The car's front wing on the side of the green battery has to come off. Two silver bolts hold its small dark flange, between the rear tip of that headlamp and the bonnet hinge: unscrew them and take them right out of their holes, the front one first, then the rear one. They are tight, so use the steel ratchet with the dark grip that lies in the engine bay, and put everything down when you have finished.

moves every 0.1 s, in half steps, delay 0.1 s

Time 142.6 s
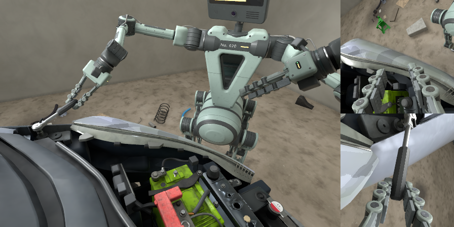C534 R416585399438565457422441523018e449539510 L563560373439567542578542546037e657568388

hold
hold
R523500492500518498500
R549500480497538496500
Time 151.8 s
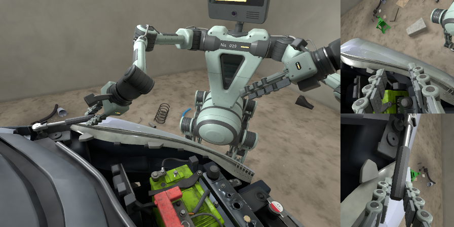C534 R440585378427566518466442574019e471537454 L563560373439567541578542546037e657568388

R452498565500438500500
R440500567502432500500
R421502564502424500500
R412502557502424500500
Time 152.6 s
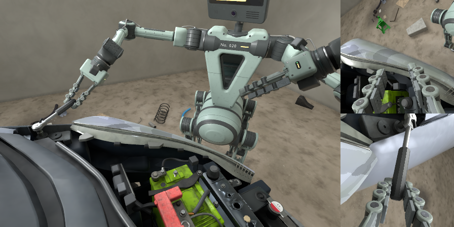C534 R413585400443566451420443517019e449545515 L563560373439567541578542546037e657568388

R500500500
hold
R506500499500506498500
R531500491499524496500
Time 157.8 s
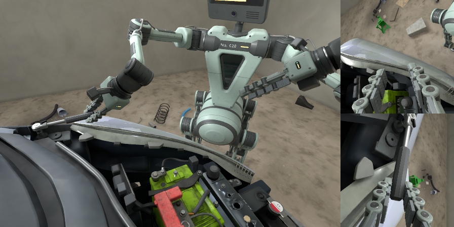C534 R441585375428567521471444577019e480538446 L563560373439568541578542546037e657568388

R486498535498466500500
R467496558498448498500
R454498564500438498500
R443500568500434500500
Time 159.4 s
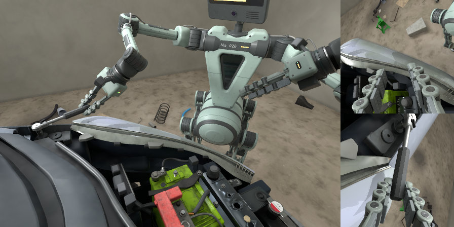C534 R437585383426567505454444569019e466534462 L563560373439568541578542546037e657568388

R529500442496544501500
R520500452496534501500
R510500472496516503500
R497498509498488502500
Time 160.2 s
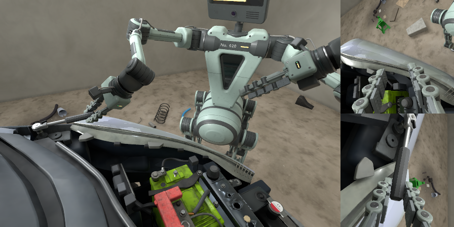C534 R436585383425566501452445568019e464534465 L563560373439567542578542546037e657568388

R438500567502432498500
R420502564504424497500
R410502558502422500500 L500500498
R418504540502432502500
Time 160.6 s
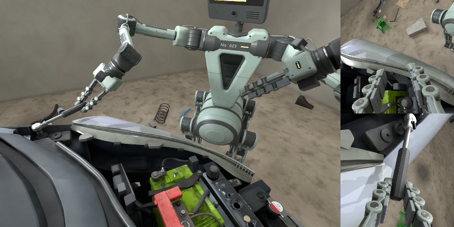C534 R423585396434567465425446537019e449541506 L563560373439567541578542546037e657568388

R443502522502454502500 L500502498
R498500500502498502500
R550500484502538502500
R581498460502566502500
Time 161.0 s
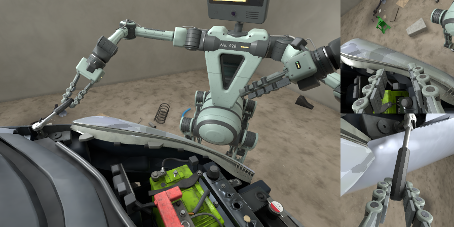C534 R418585398439567456421445527019e449542510 L563560373439567541578542546037e657568388

R590498444502578500500e535462308
R580498434500576500500
R563502429498570500500
R551500429498564500500
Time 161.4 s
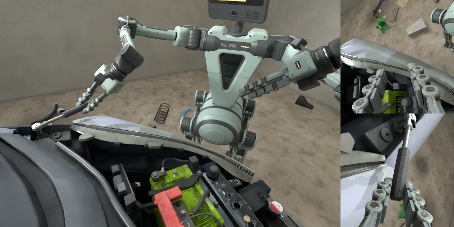C534 R435585386426567499449444565019e461537469 L563560373439568541578542546037e657568388

R538500435496552503500
R525500445496540503500
R517498459496526503500
R503498495498498502500
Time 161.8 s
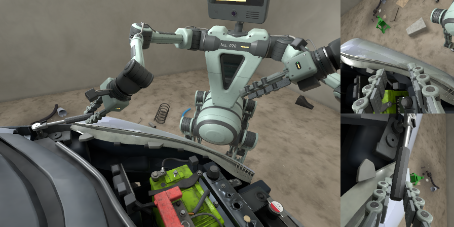C534 R441585374430567523473444578019e481540444 L563560373439568541578542546037e657568388

R489498532498470502500
R474496553498452498500
R462496561500442498500
R450500567502438500500
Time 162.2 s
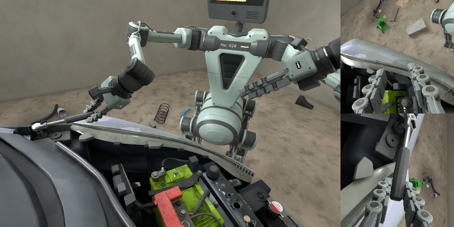C534 R437585382425566505455445571019e462537466 L563560373439567541578542546037e657568388

R436502567502432500500
R417504563502424500500
R410504556502420500500
R417502538502432502500
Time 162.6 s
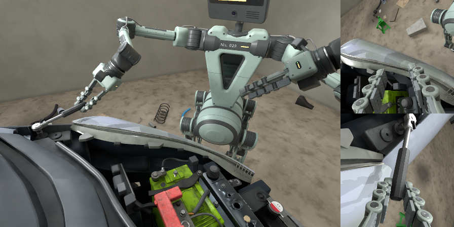C534 R422585396435567464424446536019e449543507 L563560373439567541578542546037e657568388

R437502523502450502500
R467500510501474504500
R490500504501492504500 L500500500
hold
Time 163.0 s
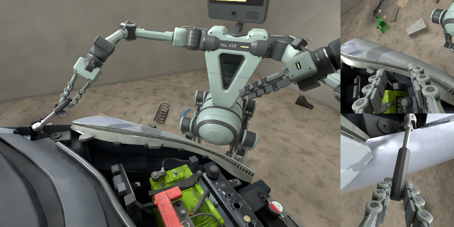C534 R410585400449566445417445510019e449547519 L563560373439567542578542546037e657568388

hold
R530500495499522496500
R560498484499546494500
R583496462501566496500
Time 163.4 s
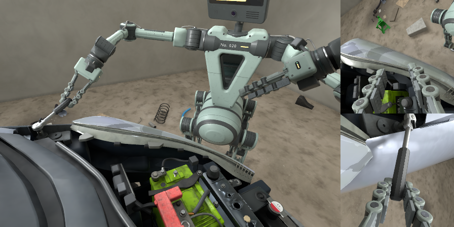C534 R417585399441567454420446525019e449545512 L563560373439568541578542546037e657568388

R594498444499580496500
R586498431500580500500
R567500426498572500500
R554500424496564501500
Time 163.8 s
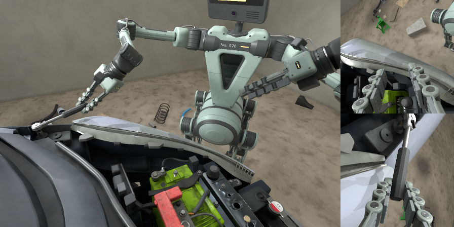C534 R433584387426567493444446562019e460539470 L563560373439568541578542546037e657568388

R539500433496552501500
R527500441496542501500
R511500472
R494500515498482502500
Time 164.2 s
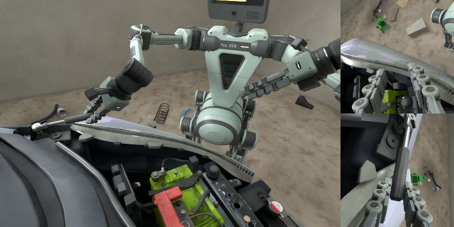C534 R441585374429567522473446580019e478541446 L563561373439567541578542546037e657568388

R479496546498458500500
R464496561498444498500e402476632
R450498567500436500500e412474653
R439502569502430500500e424492673
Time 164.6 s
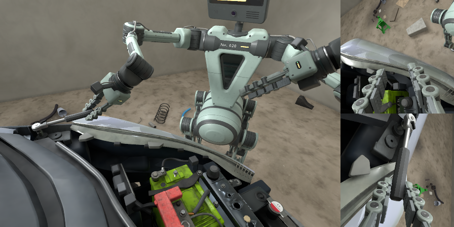C534 R436584384426567496449447568019e458537474 L563560373439567541578542546037e657568388

R421504564502424498500
R408504558502418498500
R412504543502426502500e485536651
R429504524503442504500
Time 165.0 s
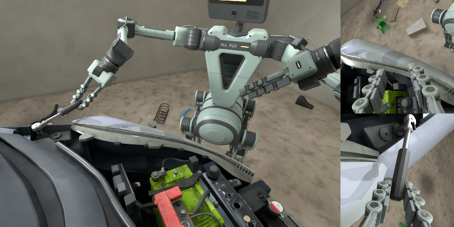C534 R416585399445567451417448522019e449544514 L563560373439567541578542546037e657568388

R481500505502484502500
R537502490502530502500
R578500469502562502500
R595500450502580500500
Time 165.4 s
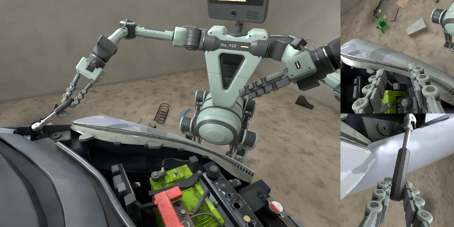C534 R417585398441567455420447527019e449541506 L563560373439567541578542546037e657568388

R588498434502582500500e552450292
R571498427500574498500e574468303
R559500427498568498500
R543500432496556501500
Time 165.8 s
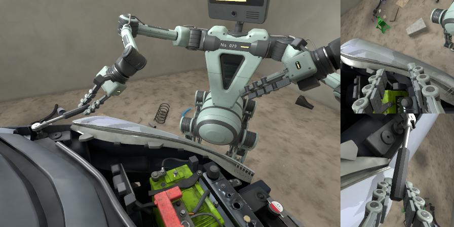C534 R437584382427568504454446571019e465534463 L563560373439568541578542546037e657568388

R531502440496544503500
R516500465496522503500
R497500509496486503500
R479498544498458500500
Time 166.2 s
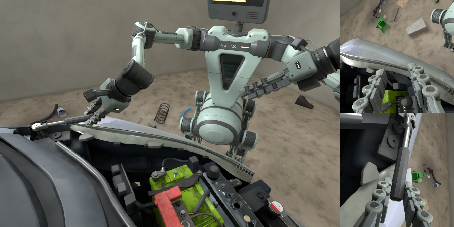C534 R440585376427567517468446578019e475537450 L563561373439567542578542546037e657568388

R460496563498440498500
R447498570500432498500
R435502570502428498500
R420504564504422499500
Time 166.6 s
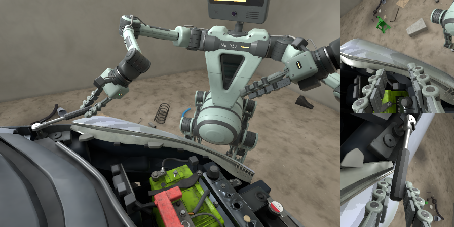C534 R432584389428567483438448558019e453536487 L563560373439567541578542546037e657568388

R408504556504420499500
R413504539502428502500
R435504521500446502500
R488502504500488502500
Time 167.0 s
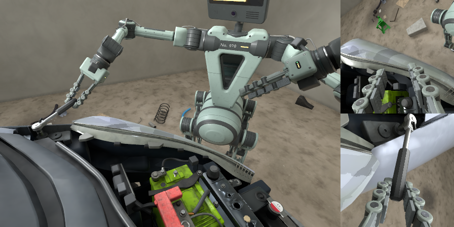C534 R411585400451568445415448512019e449546518 L563560373439567541578542546037e657568388

R543500489502532502500
R580498466504564501500e507448375
R595500450504582499500e526434319
R588498434502582500500
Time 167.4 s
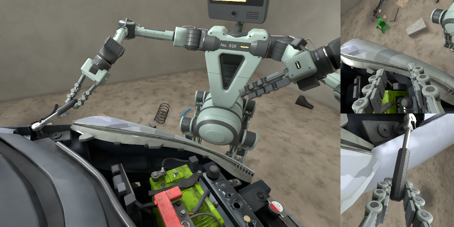C534 R425584394432568471428447545019e451537495 L563560373439568541578542546037e657568388

R573500427500576500500
R560500425498570500500
R543500430496558501500
R531500440496546503500
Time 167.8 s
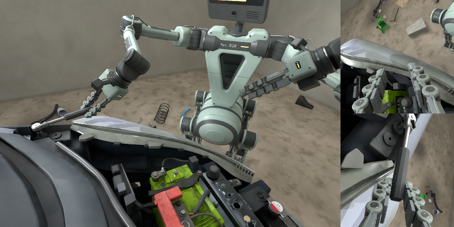C534 R438584380427568509459446573019e471536455 L563560373439568541578542546037e657568388

R512500478496512503500
R492500524496474503500
R471496556498448498500
R453496569500436498500
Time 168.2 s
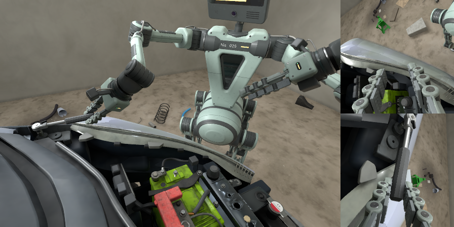C534 R437585381426567504456447572019e465535462 L563560373439567541578542546037e657568388

R441498573502430498500
R424502567502422500500
R409504562502416500500
R407504548502422502500
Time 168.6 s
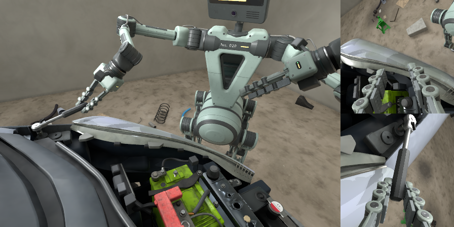C534 R424584395434567466425448541019e449541505 L563560373439567541578542546037e657568388

R421502527502434502500
R463500510503470504500
R524500496503516504500
R569500476502552502500e503456410
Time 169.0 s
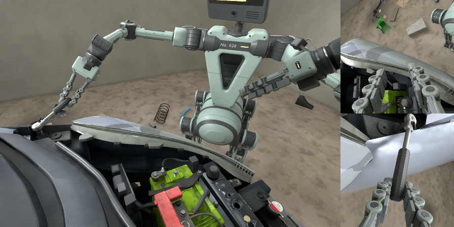C534 R413585400447567448417447517019e449545516 L563560373439567541578542546037e657568388

R592500456502574500500
R594498442502582498500
R581498430500580498500
R568500424498574498500
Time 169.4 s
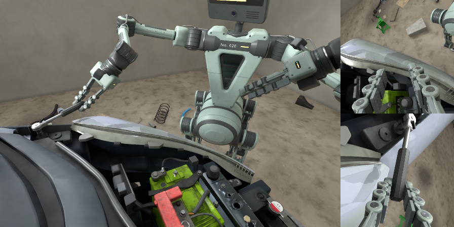C534 R432584388427568489441446560019e457534477 L563560373439568541578542546037e657568388

R553500426496564501500
R535500433496552503500
R517500467498522500500
R495500517498480500500
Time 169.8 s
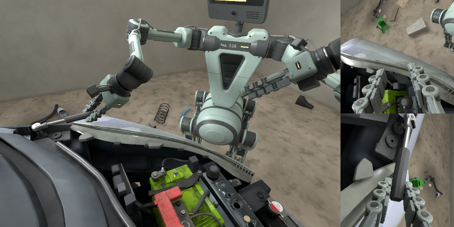C534 R440585376428567518469446578019e476537449 L563561373439567541578542546037e657568388

R472498553498450498500
R453496571500434498500 L498498502
R439500573500426498500
R422502568502422498500
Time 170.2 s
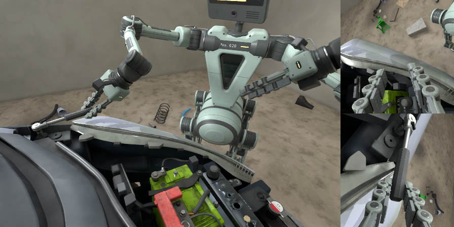C534 R433584387427567488441447561019e455536483 L563560373439567541578542546037e657568388

R409504560504418499500
R408504546502422502500 L500502498
R421504527500436502500
R457502511501466504500
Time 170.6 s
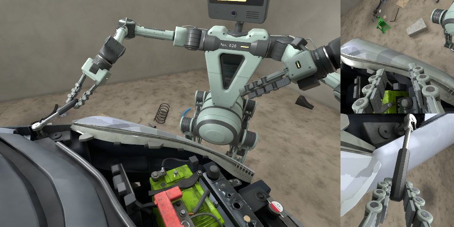C534 R414584399448568448416448517019e449546518 L563560373439567541578542546037e657568388

R516500497503510504500
R564498481502550502500
R591498460502574500500
R596498445502582498500
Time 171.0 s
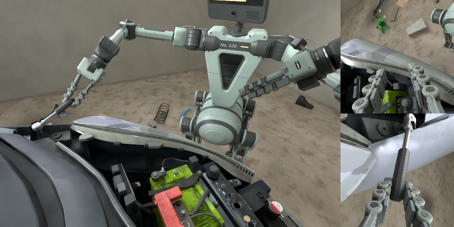C534 R422585396436567463424447537019e449541503 L563560373439568541578542546037e657568388

R585498429500582498500
R574498423500578500500
R556500424498566500500
R537500433496552501500
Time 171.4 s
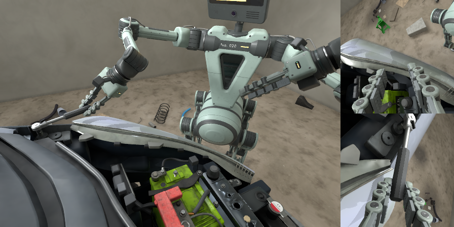C534 R438584380427568508459446573019e467538459 L563560373439568541578542546037e657568388

R517500471496520501500e539518445
R493500521496478501500
R469496556498448498500
R447496572500430498500
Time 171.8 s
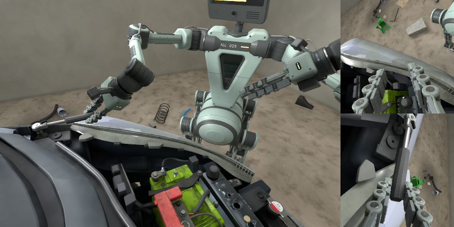C534 R437584382426567501453447571019e463539464 L563560373439567541578542546037e657568388

R435500574502424500500
R418504568502420498500
R406504556504416497500
R408504542502424502500
